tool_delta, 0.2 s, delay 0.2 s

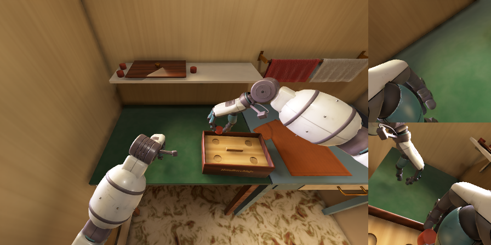R 168 497 448, -2 100 0, -95 -2 30, 26, tips 22 33 153, 30 80 154, 6 80 155. L -118 632 392, -1 100 1, 5 1 -100, 17, tips 21 -39 153, 30 -76 154, 6 -77 154. Base. Head 0 46. Camera 682, 0 72 70, 100 0 0

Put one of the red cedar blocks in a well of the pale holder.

R507497555500501491485t501511498i500492498m500496499 L500500500500500500501t500500500i500500500m500500500 B500500500
